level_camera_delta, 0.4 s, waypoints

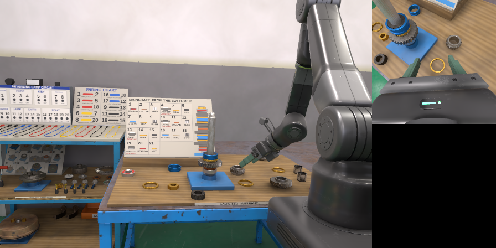R 249 297 995, -52 70 50, 69 0 72, 73. Base. Camera 403, 1 16 99, 100 -3 0

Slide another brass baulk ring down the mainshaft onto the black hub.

R513529500500504500500 B500500500
